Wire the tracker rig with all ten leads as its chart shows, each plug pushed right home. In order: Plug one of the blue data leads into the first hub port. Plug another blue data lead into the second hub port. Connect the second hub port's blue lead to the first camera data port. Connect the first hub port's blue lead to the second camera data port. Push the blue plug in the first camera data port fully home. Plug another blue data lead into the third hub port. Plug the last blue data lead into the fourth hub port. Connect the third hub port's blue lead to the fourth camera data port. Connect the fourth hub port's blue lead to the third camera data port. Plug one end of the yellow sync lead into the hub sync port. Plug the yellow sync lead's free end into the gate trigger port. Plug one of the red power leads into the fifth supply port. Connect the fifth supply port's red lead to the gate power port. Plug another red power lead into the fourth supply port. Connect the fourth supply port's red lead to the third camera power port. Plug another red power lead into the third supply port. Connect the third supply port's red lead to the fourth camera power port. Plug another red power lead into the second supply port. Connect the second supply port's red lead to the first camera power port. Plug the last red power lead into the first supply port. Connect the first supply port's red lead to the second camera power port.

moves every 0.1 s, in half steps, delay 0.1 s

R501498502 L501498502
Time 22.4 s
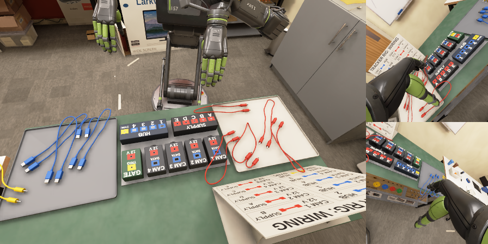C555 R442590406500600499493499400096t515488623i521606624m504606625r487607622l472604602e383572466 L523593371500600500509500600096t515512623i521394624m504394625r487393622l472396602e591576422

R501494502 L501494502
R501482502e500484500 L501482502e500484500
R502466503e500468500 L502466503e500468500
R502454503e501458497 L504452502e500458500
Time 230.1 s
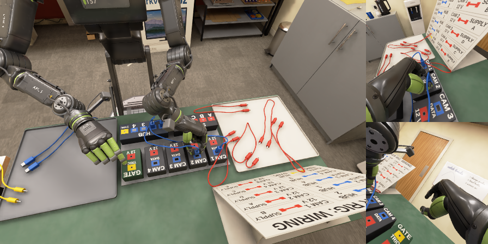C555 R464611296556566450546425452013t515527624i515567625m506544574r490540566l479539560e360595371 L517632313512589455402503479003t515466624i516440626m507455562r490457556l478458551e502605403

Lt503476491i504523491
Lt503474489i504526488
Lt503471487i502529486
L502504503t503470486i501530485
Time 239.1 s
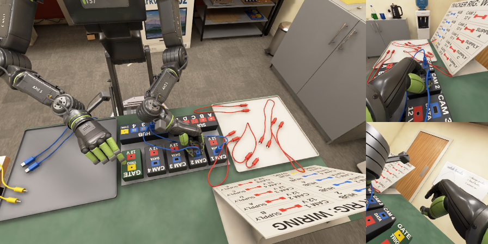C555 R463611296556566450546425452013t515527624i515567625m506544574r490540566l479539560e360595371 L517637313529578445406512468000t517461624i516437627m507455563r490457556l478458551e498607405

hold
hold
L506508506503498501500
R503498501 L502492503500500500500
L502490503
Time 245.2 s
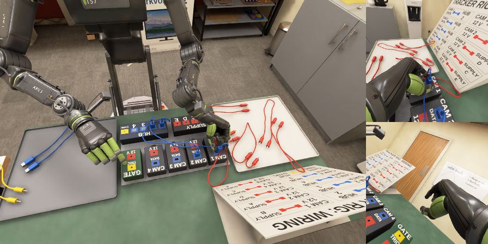C555 R464611296556566450546425452013t515527624i515567625m506544574r490540566l479539560e360595371 L538633318513575436402500480007t515471625i516441626m506457574r490460566l479461560e515611419

Lt501491498i501508498r500500499
Lt502478493i503519492m500500497r500500497l500500498
Lt503467487i506528485
Lt503467487i506529485m500500497r500500497l501500497
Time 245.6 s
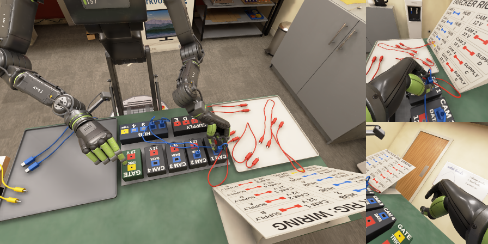C555 R464611296556566450546425452013t515527624i515567625m506544574r490540566l479539560e360595371 L539633318513575436402500480005t515470624i516444626m506457574r490460565l479461559e515611420

Li506528485m500500497r500500497
L498496501m500500497l501500497
L497498499t503467486i506529485m500500497r500500497
L494498499m500500497r500500497l500500498
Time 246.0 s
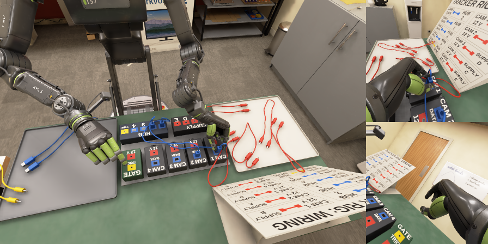C555 R464611296556566450546425452013t515527624i515567625m506544574r490540566l479539560e360595371 L538633318513575436402500480004t515469625i516445625m506456569r491460562l480461555e515611419

L493498500t504467486m500500497l500500498e501496494
L493498500i506530484m500500497r499500497l500500498
hold
Lm500500497r500499498l500499498
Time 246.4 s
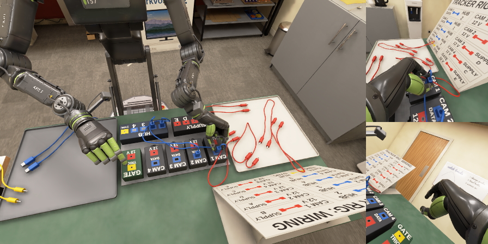C555 R464611296556566450546425452013t515527624i515567625m506544574r490540566l479539560e360595371 L538633318514575436402500479003t514468624i516444625m506456566r491460559l479461553e515610419

hold
hold
L496500500500500500500t505463483i507535480m500499499r499498499l500499499
L497502502t506459479i508538476
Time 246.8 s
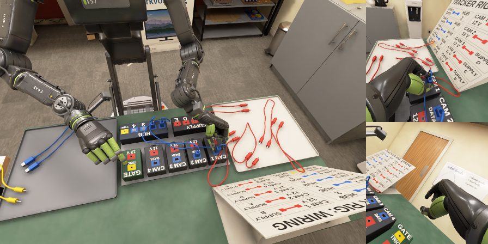C555 R464611296556566450546425452013t515527624i515567625m506544574r490540566l479539560e360595371 L538633318514575436402500479003t514468624i516444625m506456563r491459557l479460551e515610419

L497506502502500499500t506458479i508539476
L497510502502500496500i508539475r500499499l500499500
L497512502504500495500t506458478
L497516502505502497500
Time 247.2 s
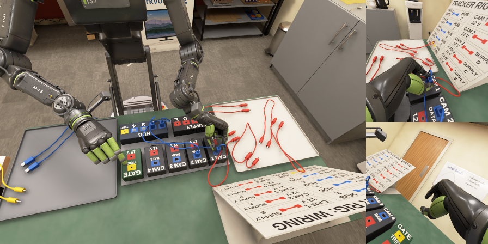C555 R464611296556566450546425452013t515527624i515567625m506544574r490540566l479539560e360595371 L537634318516576437402503479003t514468624i517444626m506455563r490457556l478458551e514610418

L498520504505502497500
L496524505505500497500
L496526505505500497500
L496528505507500496500
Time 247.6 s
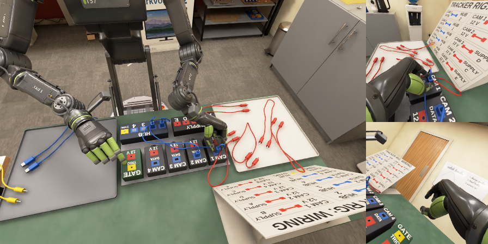C555 R463611296556566450546425452013t515527624i515567625m506544574r490540566l479539560e360595371 L537635318519576437402507479003t516466624i517443626m506455563r490457556l478458551e514610418

L499532506507500496500
L499528506505500497500
L500528507506500499500
L500528507
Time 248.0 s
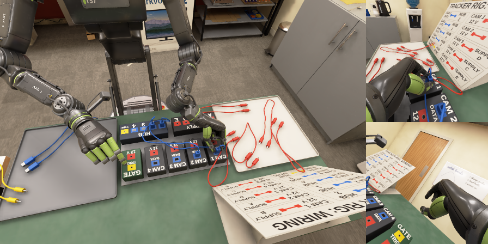C555 R463611296556566450546425452013t515527624i515567625m506544574r490540566l479539560e360595371 L536636318521576438403510479002t518465624i516441626m506455563r490457556l478458551e513611418

L501528506
hold
Lt503463480i509544474
hold
L503524505
